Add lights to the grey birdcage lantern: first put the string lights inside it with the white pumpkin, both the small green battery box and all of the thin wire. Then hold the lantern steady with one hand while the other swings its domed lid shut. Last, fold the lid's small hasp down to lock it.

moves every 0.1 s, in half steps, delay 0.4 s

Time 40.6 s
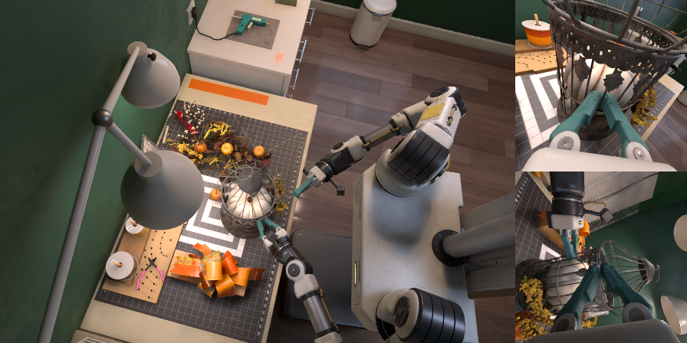C567 R542743330425505435496400496000e643700387 L519766319449531580584500554002e574729208

hold
hold
hold
R487500503500498500500
R474500507
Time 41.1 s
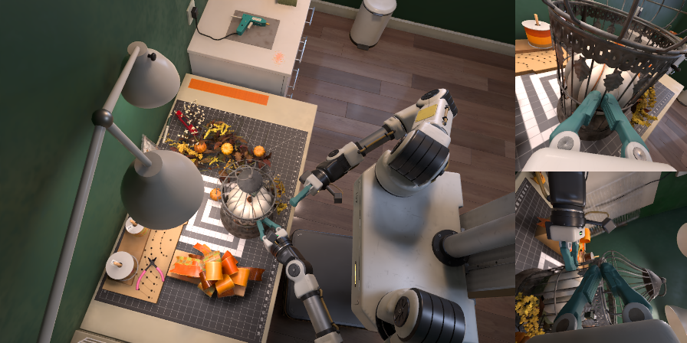C567 R541744326426505433496400497000e642702387 L519766319449531580584500554002e574729208

R471504507
R477510507
R487520503
R494528502
R497532503
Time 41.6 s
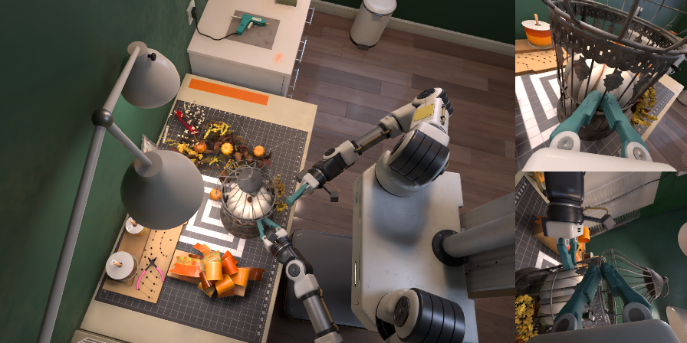C567 R536744327427505432496400497000e638703389 L519766319449531580584500554002e574729208

R496530501
R493526501
R489520502
R486514502
R489510502
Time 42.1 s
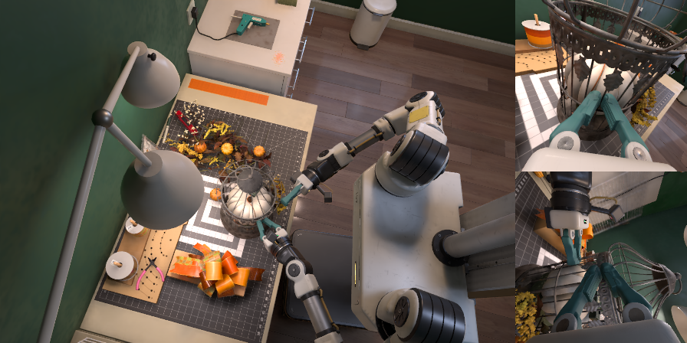C567 R534751328427505432496400497000e635708388 L519766319449531580584500554002e574729208

R491510502
R493510501
L501498499
hold
hold
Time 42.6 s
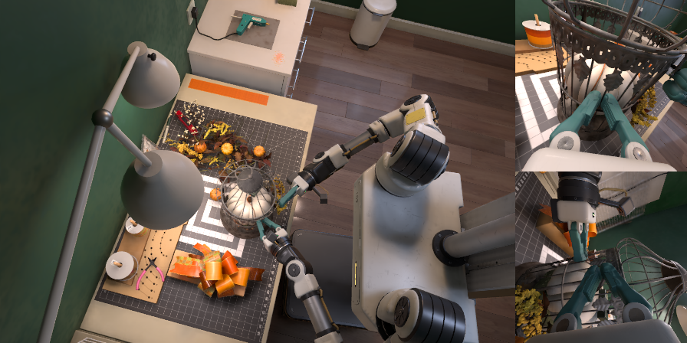C567 R532754328427505432496400497000e633711388 L519766319449531580584500554002e574729208

R516498499 L501498499500500500510
R531498502500500500513
R548494511
R551488524501500501539 L503498497
R554484540 L509496486
